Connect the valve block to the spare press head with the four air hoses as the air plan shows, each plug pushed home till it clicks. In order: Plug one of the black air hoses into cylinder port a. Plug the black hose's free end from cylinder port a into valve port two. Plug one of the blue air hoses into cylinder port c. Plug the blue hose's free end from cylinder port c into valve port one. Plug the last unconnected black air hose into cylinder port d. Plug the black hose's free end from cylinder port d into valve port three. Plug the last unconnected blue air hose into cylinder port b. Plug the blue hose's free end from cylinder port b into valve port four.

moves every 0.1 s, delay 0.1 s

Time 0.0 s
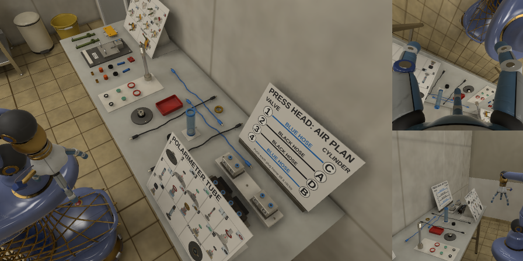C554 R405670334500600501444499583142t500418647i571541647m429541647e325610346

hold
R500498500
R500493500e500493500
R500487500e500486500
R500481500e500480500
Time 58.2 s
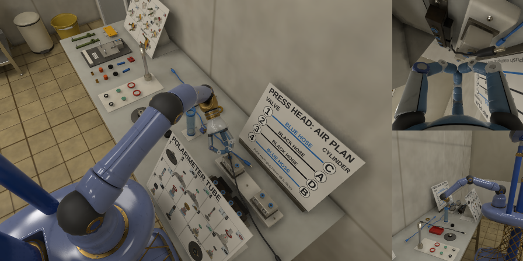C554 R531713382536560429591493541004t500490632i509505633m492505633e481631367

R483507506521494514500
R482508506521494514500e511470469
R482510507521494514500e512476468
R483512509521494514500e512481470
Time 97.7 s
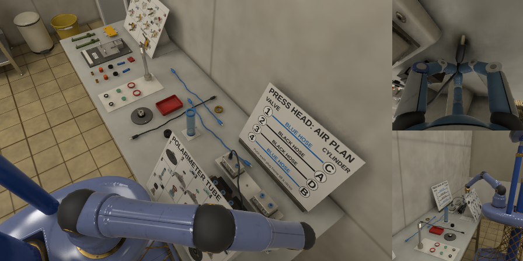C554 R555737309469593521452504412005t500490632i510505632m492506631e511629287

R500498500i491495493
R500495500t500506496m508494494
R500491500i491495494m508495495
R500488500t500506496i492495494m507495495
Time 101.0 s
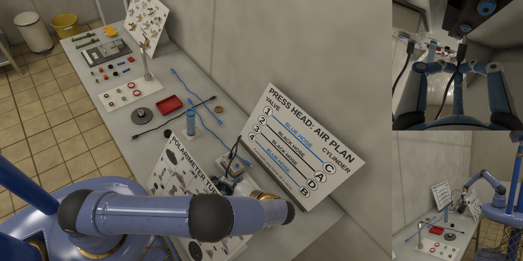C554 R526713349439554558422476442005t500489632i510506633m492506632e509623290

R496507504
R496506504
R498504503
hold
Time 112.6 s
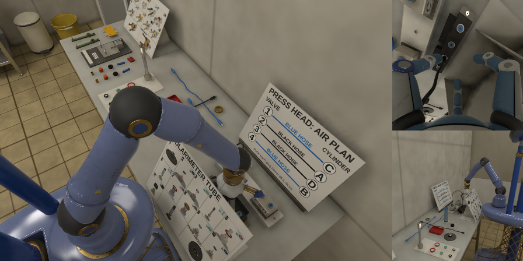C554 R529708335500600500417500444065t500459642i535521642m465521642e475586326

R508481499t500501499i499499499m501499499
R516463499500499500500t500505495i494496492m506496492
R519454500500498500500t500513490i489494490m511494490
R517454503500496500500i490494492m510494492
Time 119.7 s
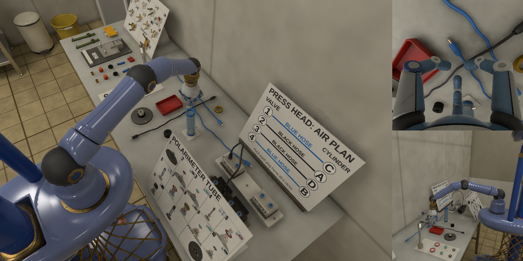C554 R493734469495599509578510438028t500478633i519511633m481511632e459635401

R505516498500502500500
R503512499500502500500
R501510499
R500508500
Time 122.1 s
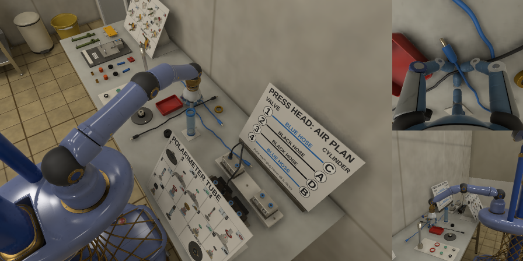C554 R495742469496600507585507449014t500485633i512507634m486507633e460643402

Rt500502499i495497497m505498497
Rt500507495i488493491m512494492
Rt500511491i482490485m517491486
Rt500510493i483491487m516492488
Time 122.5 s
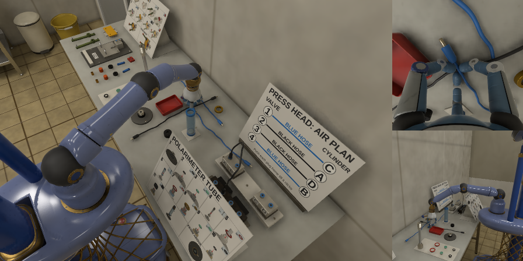C554 R495742469496600507585507449009t500488632i511505633m488506633e460643402

Ri486492489m513494490
Rt500508495i487493490m512495491
Rt500507495i487493491m512496492
R500498500t500507496i488494492m511496493
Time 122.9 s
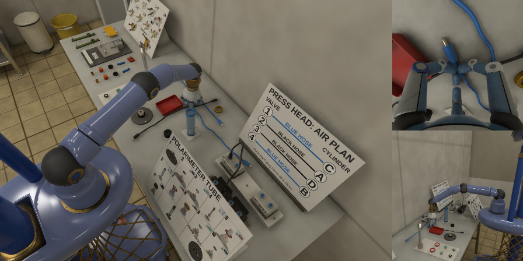C554 R495742469496600507586507449005t500489631i509505632m490503631e460643402

R500495500
R500492500t500506496i489494492m510496493
R500488500
R500482500t500506496i490495493m509497494
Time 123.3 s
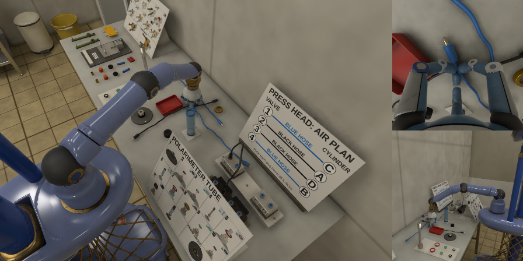C554 R495740469496600507585507449005t500489632i510505633m490504632e460642402

R500480500t500505497m509497495
R500486499i490495494
hold
R500499500i491495494m508497495
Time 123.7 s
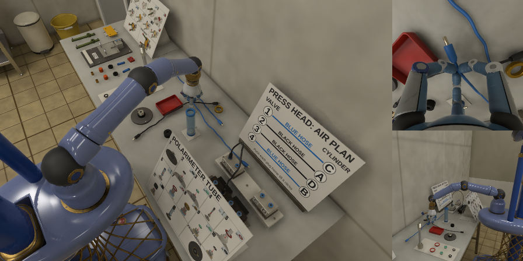C554 R495734469496600507585507449006t500489632i510505633m490504632e459637401

hold
Rt500504497m507498495
Ri492496495m507498496
hold
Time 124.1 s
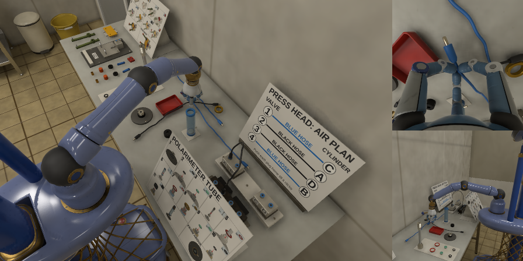C554 R495733469496600507585507449006t500489632i510505633m490504632e459637401

hold
R500499500t500504498
hold
hold
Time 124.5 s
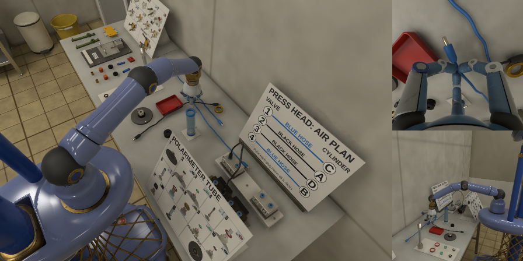C554 R495733469496600507585507449006t500489632i510505633m490504632e459637401

hold
Rm506498496
hold
Rt500503498i493496496m506499497
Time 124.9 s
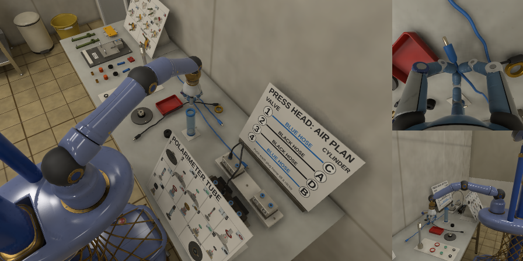C554 R495733469496600507585507449006t500489632i510505633m490504632e459637401

hold
hold
hold
Ri493497496m505499497
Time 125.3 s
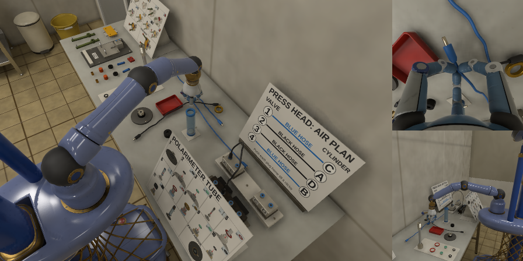C554 R495733469496600507585507449006t500489632i510505634m490504633e459637401

hold
hold
hold
hold
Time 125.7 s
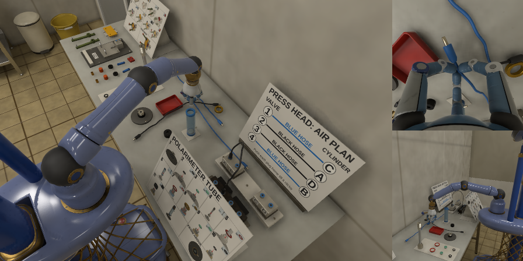C554 R495733469496600507585507449006t500489632i510505634m490504633e459637401

R500509500
R500517500
R500518500
R500514500i494497496
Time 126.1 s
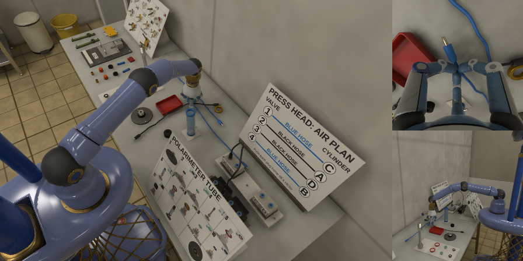C554 R495737469496600507585508449006t500489632i510505634m490504633e459639402

R500508500t500501499i496498497m503500498
R500504499t500499500i499500498m500502499
Rt500498500i501501499m498503500
R500499500t500497500i501501499
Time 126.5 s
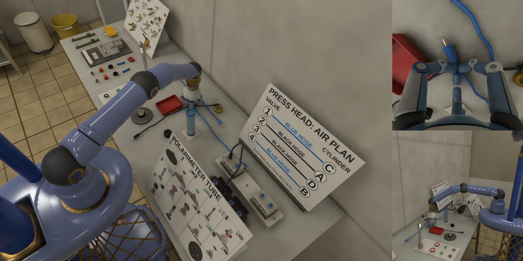C554 R495741469496600507585507449006t500489632i510506633m490504633e460642402

R500497500i501501499
R500495500m499503501
R500493500m499501500
R500492500t500503500i498499500m502499500
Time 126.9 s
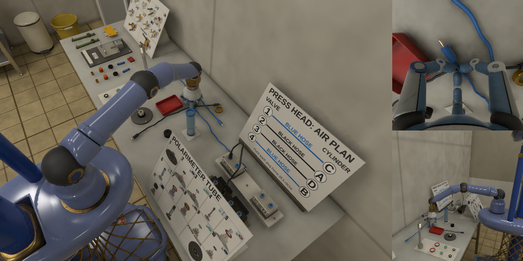C554 R495740469496600507585507449011t500486632i512507632m488507633e459641402

R500493500t500502499i498499499m502498498
R500495500t500506496i492495494m509495494
R500496500t500502500i497499500m502498500
R500495500t500503498i495497497m505497497e503496496
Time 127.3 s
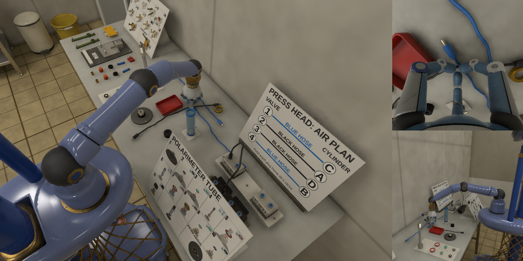C554 R495737469496600507585507449006t500489631i510505631m491505631e459640402

R500490500t500499503i501501503m499501503e502492495
R500487499t500501500i498499499m502499499
R499491499500500500500t500505498i493497496m507496496
R500496500t500500501i501501501m499501501
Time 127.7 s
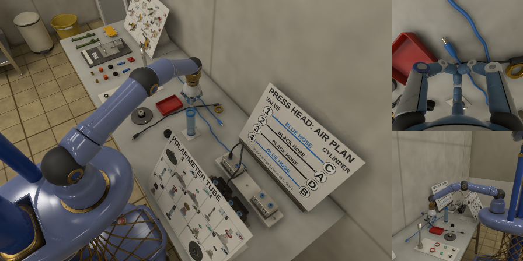C554 R495734469496600507585507449002t500490632i508504631m493504631e460637401

hold
hold
hold
hold
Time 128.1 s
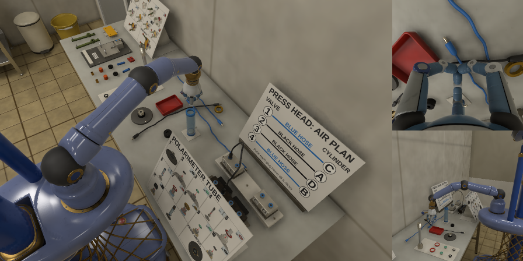C554 R495733469496600507585507449003t500491633i508505632m492505632e460636401

hold
R497502505499500499500t500496500i503502500m497502500
R493505510498499499500t500491500i508504500m492504500
R491506512497499499500t500486500i512507500m488507500
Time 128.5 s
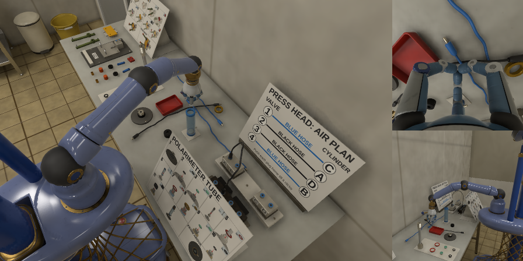C554 R495733469496600507586507449004t500490633i509505632m491505632e459637401

R491507511497499498500t500488500i511506501m489506501
R493507510498499498500t500492500
R494507509498499499500m496502500
R496509506
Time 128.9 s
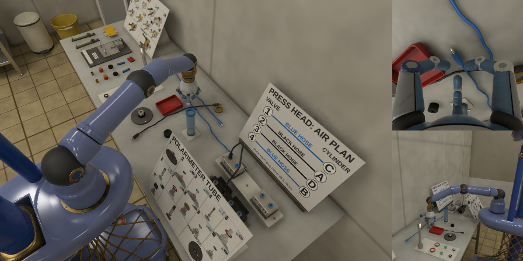C554 R491736474498600503586503450031t500476633i520512633m480512633e456645405

R498512503499500499500
R499513501
R500512500
R500507500
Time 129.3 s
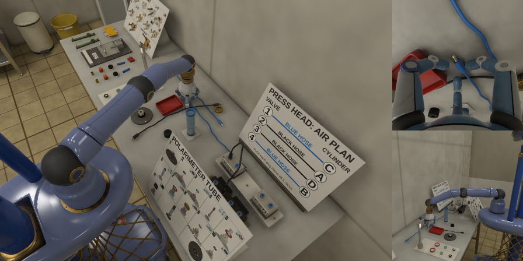C554 R490741476499600501587501450034t500474633i522512633m478512632e454652407

hold
hold
Rt500504500i497499500m502499500
Rt500506500i495497500m504498500
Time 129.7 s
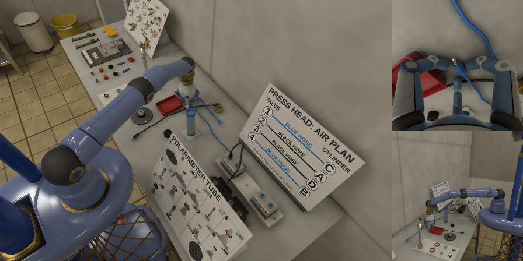C554 R490742476499600501587501450035t500474633i522512633m478513632e454654407

hold
Rt500504500i495497500m504498500
Rt500503500i496498500m504498500
Rt500503500m504498500
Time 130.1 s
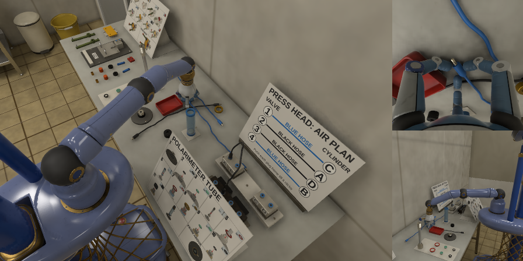C554 R490742476499600501587501450025t500480633i517510633m481511632e454654407

Rt500499500i499499499m501500500
Rt500501498i496497497m502499498
R500498500t500503497i493496495m505497496
R500493500
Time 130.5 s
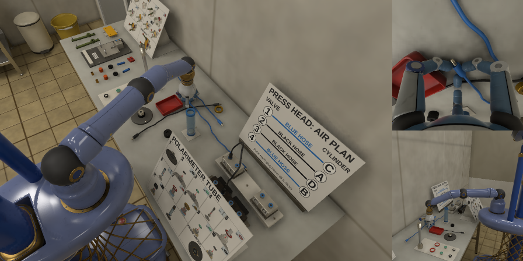C554 R490742476499600501587501450021t500481633i515509633m484509632e454654407

R500490500t500504498
hold
R500497499m505498498
Ri495496497
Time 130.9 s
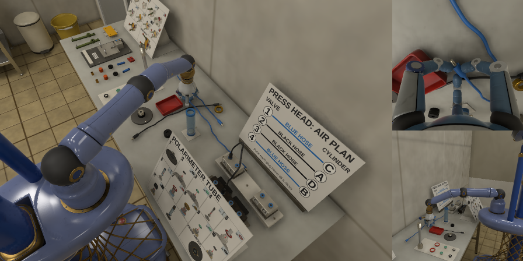C554 R490740476499600501587501450017t500483631i514508632m485508631e454651407

hold
R500500500 B500501500
B501508500
B503520500
